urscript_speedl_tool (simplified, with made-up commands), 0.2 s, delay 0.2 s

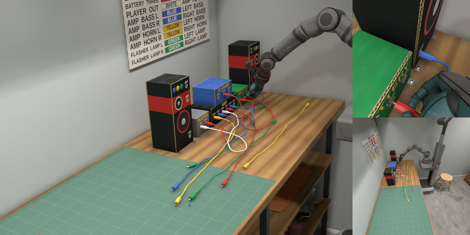R 281 636 1842, -64 76 -10, 47 48 74, 1, tips 15 29 90, 15 47 92, 5 37 53. Base. Camera 664, -3 35 93, 100 7 0

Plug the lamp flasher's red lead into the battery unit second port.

speedl(in_tool([0.015, -0.008, 0.009, 0.00, 0.00, 0.00]), a=5)
rq_move(255)
set_thumb([0.000, 0.000, 0.000])
set_index([0.000, 0.000, 0.000])
set_middle([0.000, 0.000, 0.000])
set_base([0.000, 0.000, 0.00])
